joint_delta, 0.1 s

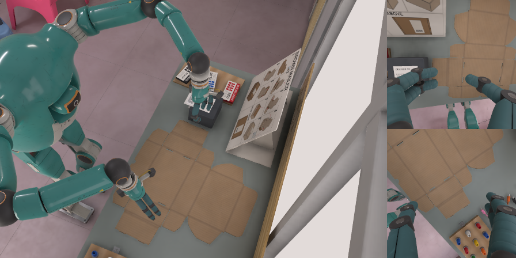R joints 106 74 -76 98 100 -76 83, 555 -223 180, 20 16 -97, 81 -58 7, 126, tips 0 -75 146, 12 74 147, -12 74 147. L joints 122 55 -96 75 -69 71 -52, 624 146 199, 19 -14 -97, -8 -99 13, 47, tips 0 33 133, 12 -31 131, -12 -31 131. Torso joints 440. Base. Camera 813 -632 1358, -14 52 -84, 93 36 6

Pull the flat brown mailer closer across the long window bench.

R466456471451464578718500t500500500i500500500m500500500 L433472493488471412490498t500503502i500500499m500500499 T504
